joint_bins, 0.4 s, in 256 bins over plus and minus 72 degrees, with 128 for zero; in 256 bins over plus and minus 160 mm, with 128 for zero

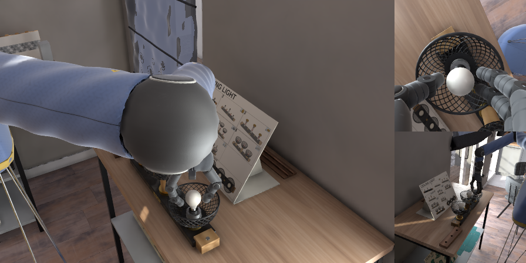R joints 105 64 -122 126 -71 -6 2, 564 -394 132, 0 0 -100, -84 55 0, 51, tips 0 -37 177, 15 35 179, -15 36 178. Torso joints 831. Base. Camera 179 -1085 877, 42 72 -55, 86 -51 -2

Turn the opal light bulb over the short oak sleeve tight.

130 127 125 128 129 128 55 85 128 128 128 128 128 128 128 128 128 129 128 128 128
